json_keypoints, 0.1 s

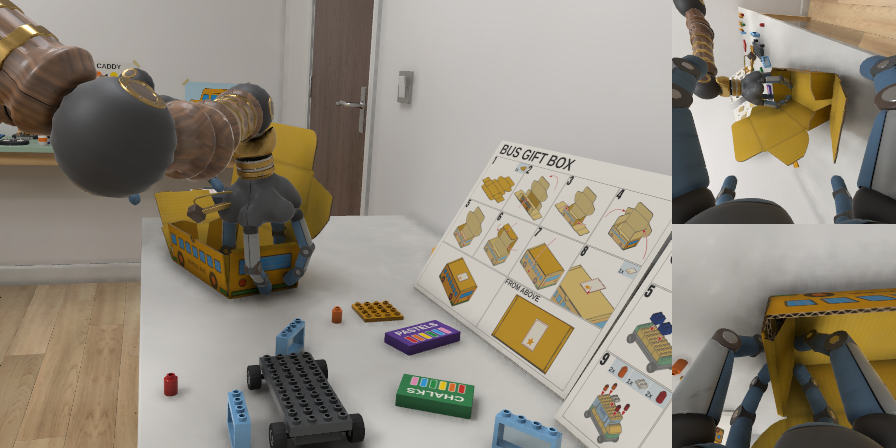R 674 -193 26, 20 5 -98, 68 71 18, 46, tips 0 -33 178, 32 0 178, 0 33 178, -31 0 178. L 630 109 183, 9 -89 -44, -67 27 -69, 195, tips 0 128 166, 129 0 167, 0 -129 166, -129 0 167. Base. Camera 191 -1131 371, 53 82 -23, 84 -53 6
{"right": {"points": [649.1, -199.3, 143.6, 651.0, -216.7, 20.4, 696.4, -169.6, 32.3], "thumb": [0.0, -32.7, 178.3], "index": [31.6, 0.5, 178.3], "middle": [0.0, 33.3, 178.1], "ring": [-31.5, -0.2, 178.1]}, "left": {"points": [619.5, 216.4, 235.5, 557.2, 138.6, 108.7, 702.3, 79.6, 256.6], "thumb": [0.0, 128.0, 166.4], "index": [128.8, -0.1, 166.9], "middle": [-0.1, -128.9, 166.4], "ring": [-129.0, 0.2, 166.6]}, "base": [0.0, 0.0, 0.000]}

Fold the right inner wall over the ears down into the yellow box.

{"right": {"points": [648.9, -199.3, 143.8, 650.8, -216.7, 20.5, 696.2, -169.6, 32.5], "thumb": [0.0, -32.1, 178.0], "index": [31.1, -0.5, 178.8], "middle": [0.0, 33.7, 178.2], "ring": [-31.8, -0.3, 178.3]}, "left": {"points": [619.7, 194.5, 226.0, 557.7, 111.9, 102.2, 702.5, 58.7, 252.6], "thumb": [0.0, 137.2, 159.4], "index": [137.6, 0.0, 162.2], "middle": [-0.1, -137.6, 161.8], "ring": [-137.7, 0.2, 161.9]}, "base": [0.0, 0.1, 0.000]}
